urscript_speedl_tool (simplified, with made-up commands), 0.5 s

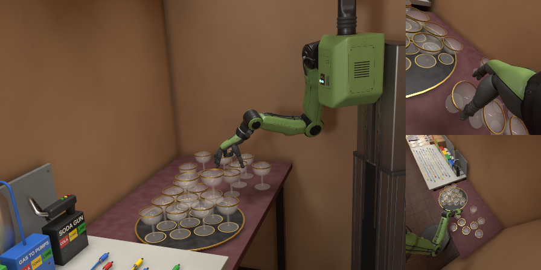R 66 635 1725, 0 100 0, -95 0 30, 94, tips 15 -8 124, 24 101 126, 7 101 125, -10 41 66. Base. Camera 774, -2 28 96, 100 8 0

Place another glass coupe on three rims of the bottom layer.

speedl(in_tool([0.001, -0.001, 0.057, 0.00, 0.00, -0.08]), a=5)
rq_move(46)
set_thumb([0.000, 0.022, 0.000])
set_index([0.000, -0.018, 0.000])
set_middle([0.000, -0.024, 0.000])
set_ring([0.000, 0.000, 0.000])
set_base([0.000, 0.000, 0.000])
